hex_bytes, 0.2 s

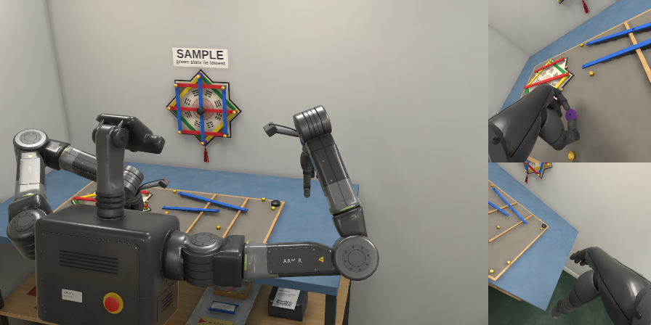R 156 576 1206, 0 100 0, 28 0 96, 96, tips 15 -12 123, 21 106 124, 4 106 125, -13 107 122, -28 104 102. L -352 812 1434, 0 100 0, 23 0 -97, 10, tips 18 -29 107, 18 -64 108, 6 -44 66, -10 -41 59, -21 -41 53. Base. Camera 853, -1 39 92, 100 3 0

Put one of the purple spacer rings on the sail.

7FC7FD8018008008000008008008008008008008008008008008008008008008007F0731792800800800FFF800800800800800800800800800800800800800800800800800800
